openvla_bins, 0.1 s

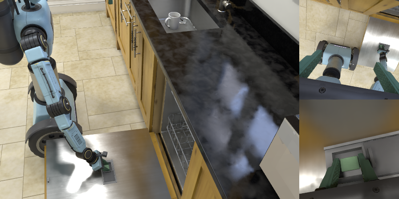R -251 400 1730, 50 52 69, 25 67 -69, 38. L -212 -535 1520, -5 72 69, 25 67 -69, 110. Camera 1504, 5 -72 -69

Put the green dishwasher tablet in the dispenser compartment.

128 126 126 128 128 128 89 128 128 128 128 128 128 255
